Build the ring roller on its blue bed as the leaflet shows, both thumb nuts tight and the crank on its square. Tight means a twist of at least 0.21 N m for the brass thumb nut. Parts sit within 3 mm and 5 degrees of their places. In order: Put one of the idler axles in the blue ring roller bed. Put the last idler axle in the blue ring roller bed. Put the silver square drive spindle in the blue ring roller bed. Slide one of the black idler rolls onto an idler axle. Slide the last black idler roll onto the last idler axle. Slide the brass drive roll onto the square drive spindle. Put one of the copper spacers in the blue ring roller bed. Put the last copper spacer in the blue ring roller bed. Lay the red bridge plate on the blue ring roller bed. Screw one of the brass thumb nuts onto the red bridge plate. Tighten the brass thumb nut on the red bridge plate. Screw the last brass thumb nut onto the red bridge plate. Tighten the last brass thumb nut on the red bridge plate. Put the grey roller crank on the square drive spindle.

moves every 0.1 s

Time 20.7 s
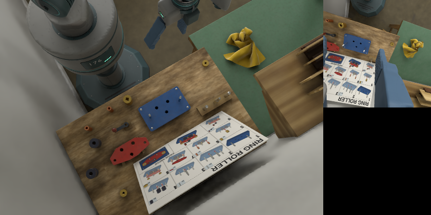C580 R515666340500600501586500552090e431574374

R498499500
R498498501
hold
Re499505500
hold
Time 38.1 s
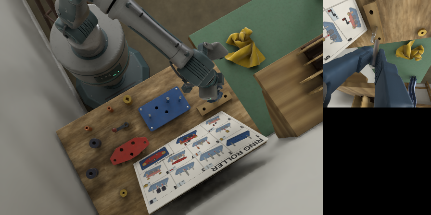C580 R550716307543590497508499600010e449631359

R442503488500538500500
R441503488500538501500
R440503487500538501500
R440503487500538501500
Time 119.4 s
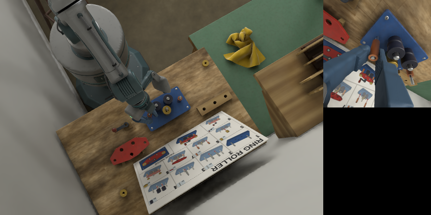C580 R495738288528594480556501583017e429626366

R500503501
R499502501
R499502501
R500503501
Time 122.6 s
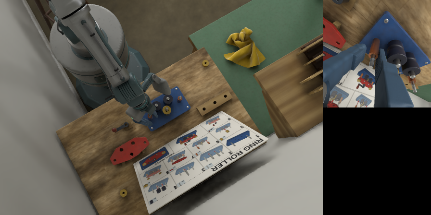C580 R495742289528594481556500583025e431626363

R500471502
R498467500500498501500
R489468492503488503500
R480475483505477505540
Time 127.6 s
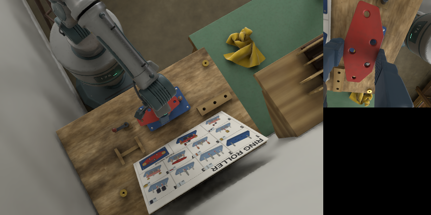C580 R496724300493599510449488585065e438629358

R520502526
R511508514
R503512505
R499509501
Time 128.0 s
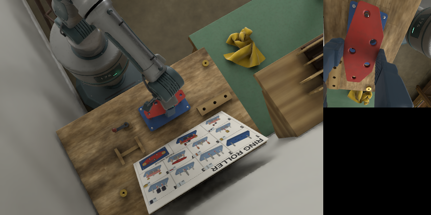C580 R501728305493599511449487585065e440629359

hold
R499498500
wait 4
R499498500
hold
hold
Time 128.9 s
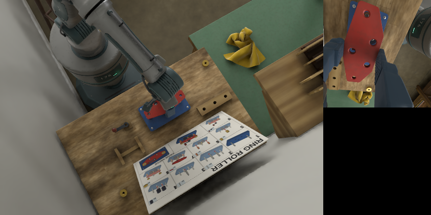C580 R501728305493599511449487585065e440629359

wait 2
R499499501500500499500
R500501501
R499503501
R499504501
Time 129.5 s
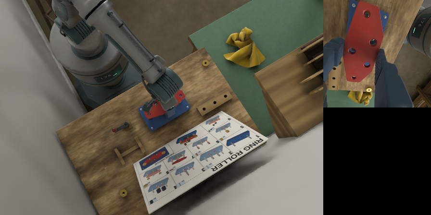C580 R501729305494599511449488585065e440629359

R499504500
R499504500
R499505501
R499505501
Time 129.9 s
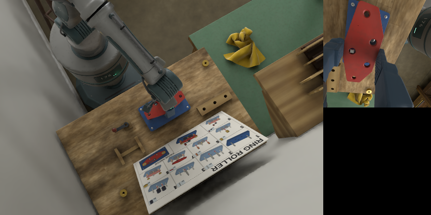C580 R501732305494599511449488585065e441629358

R499504500
R499504500
R499504500
R499504500
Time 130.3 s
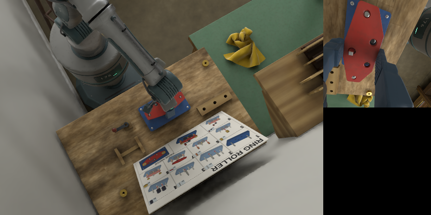C580 R501734305494599511449487585065e442629358

R499504501
R499504501
R499504500
R499504500
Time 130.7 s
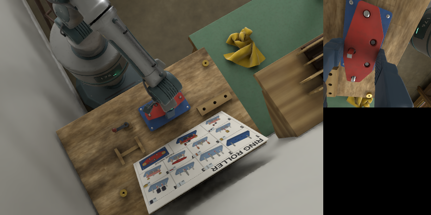C580 R501737305494599511449488585065e443630357

R499504501
R499505501500500500510
R499504500500500500509
hold
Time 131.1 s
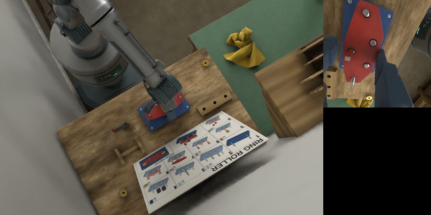C580 R501739305494599510450488585075e443630356

hold
hold
hold
R498490501
R498480502
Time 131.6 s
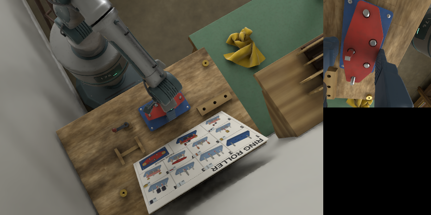C580 R501738305494599510449488585074e443630357

R499469503500499499500
R503466505500496500500
R517477517500484500500
R532492530500471500468
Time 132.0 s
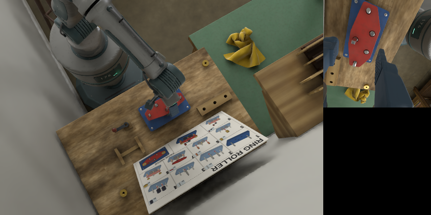C580 R504726308493599510441488580074e440628361

R540504537500464500500
R541510537500462499500
R541513537500462499500
R541514538500463499500
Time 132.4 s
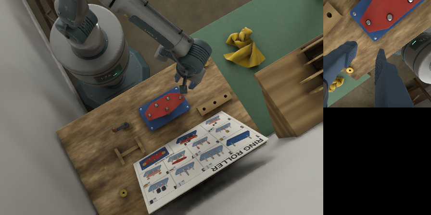C580 R519729322490599505411489543042e449630363

R541514538500463499500
R541514537501463498500
R539514535501465498500
R535514531501469498500
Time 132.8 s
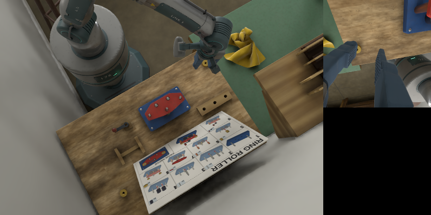C580 R539736340490599499402490484042e461635366

R522517520501480499500
R508518509500491499500
R501512502
hold
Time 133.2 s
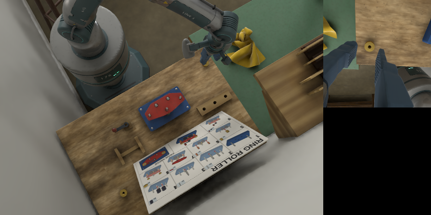C580 R545743345491600497407490465042e467637368

hold
hold
R498506500
R498515500
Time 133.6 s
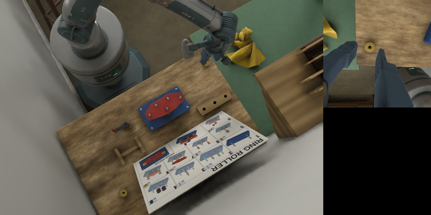C580 R545744345491600497406491466042e467637367

R499522501501500500500
R500523501
R499519501
R499513502
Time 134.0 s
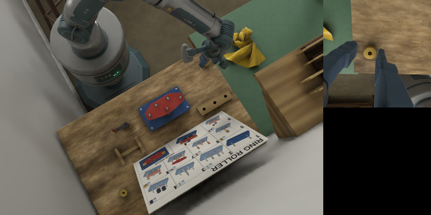C580 R545754345491600498406491466042e471640366

R500506501
hold
R499498500
R499498501500500499471
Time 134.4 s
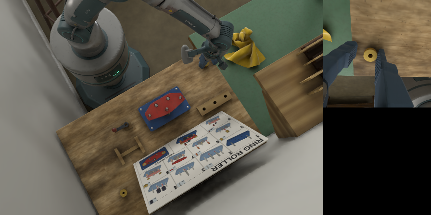C580 R545756345491600498406491466042e472640366

hold
hold
hold
hold
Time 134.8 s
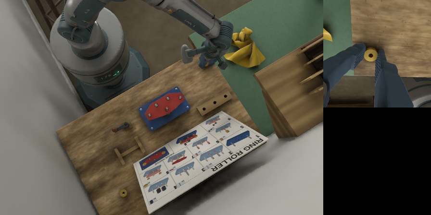C580 R545755346492600498406492466026e472640366

hold
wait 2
R498490500
R498481499
R497472498
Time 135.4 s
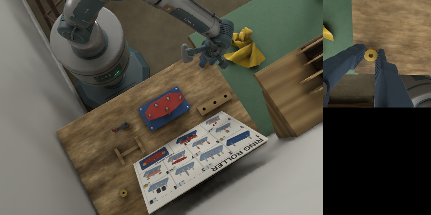C580 R545752345492600498406492466026e470639367

R495469494500499500500
R486470481500495501500
R477473468500492501500
R472477460500491500500
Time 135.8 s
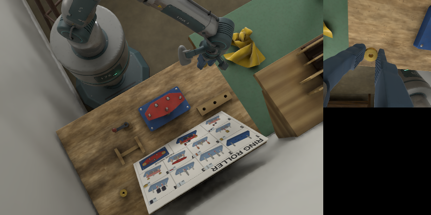C580 R540740338492600498409492459026e463635365

R471479458499491500500
R471481457499490501500
R471481457499490501500
R471481458499490500500
